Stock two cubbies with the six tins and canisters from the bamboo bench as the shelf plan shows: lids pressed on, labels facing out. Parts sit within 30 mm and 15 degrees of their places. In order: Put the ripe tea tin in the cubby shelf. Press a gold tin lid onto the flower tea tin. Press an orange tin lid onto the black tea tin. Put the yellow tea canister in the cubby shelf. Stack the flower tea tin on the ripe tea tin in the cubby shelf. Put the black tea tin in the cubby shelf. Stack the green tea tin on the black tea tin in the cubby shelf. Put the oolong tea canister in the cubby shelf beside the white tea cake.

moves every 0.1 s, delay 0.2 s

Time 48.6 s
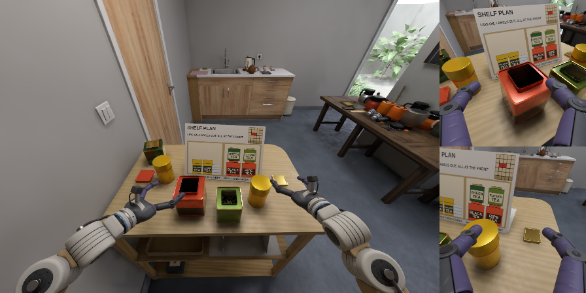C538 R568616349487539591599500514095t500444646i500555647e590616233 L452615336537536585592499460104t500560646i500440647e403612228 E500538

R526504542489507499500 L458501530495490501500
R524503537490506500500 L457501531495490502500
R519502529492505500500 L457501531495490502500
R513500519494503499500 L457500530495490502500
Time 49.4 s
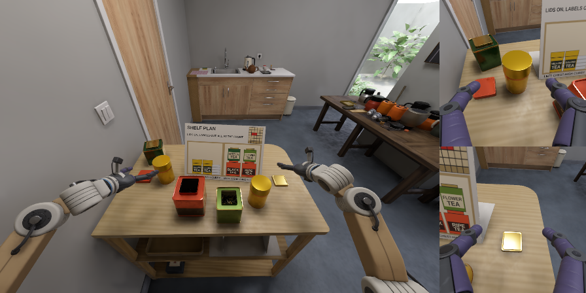C538 R583619371499557582600500502095t500444646i500555647e591609261 L415618363512551585599498487104t500560646i500440647e392603251 E500538

L467500524495492502500
L475499518497494501500
L483499512498496501500
L491499505499497501500
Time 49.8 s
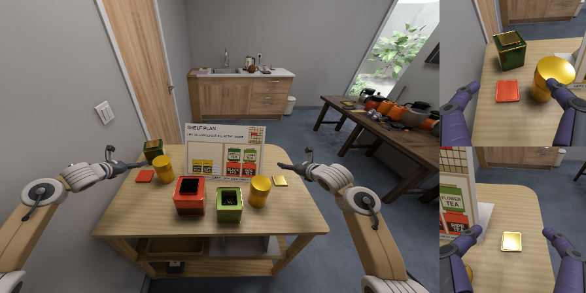C538 R583619371499557582600500501095t500444646i500555647e592610261 L399619374501557582600499499104t500560646i500440647e392598262 E500538

L498498501
hold
hold
hold
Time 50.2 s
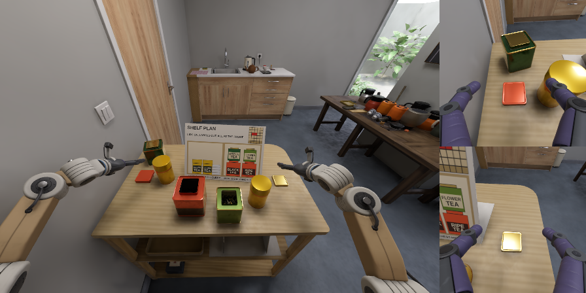C538 R583619371499557582600500501095t500444646i500555647e592610261 L397619375499557582600500501104t500560646i500440647e392597263 E500538

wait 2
R501499499
L502498499
R501498499
R501498499
hold
